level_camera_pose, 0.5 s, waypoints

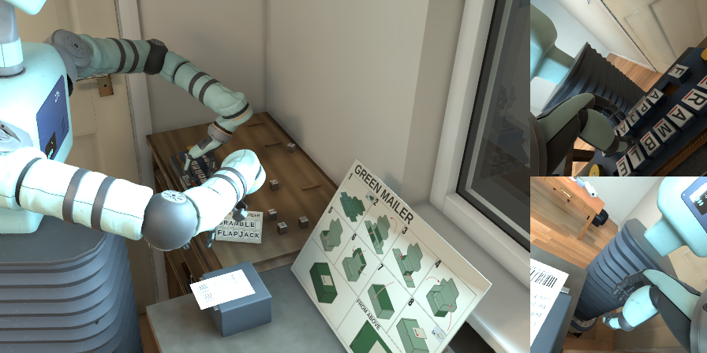R -148 820 994, -3 100 -2, -100 -3 3, 30, tips 12 18 104, 21 61 106, 5 61 105. L -170 861 1323, 1 100 -5, 92 1 40, 29, tips 12 -19 104, 20 -60 105, 5 -60 105. Base. Camera 933, 0 55 84, 100 0 0
R463705498497600498400497503030t500500500i500500500m500500500 L457715581501600495592501540029t500500500i500500500m500500500 B500500500

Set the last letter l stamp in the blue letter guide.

Ri500499500m500501500 L457705581501600496592501540029i500501500m500501500
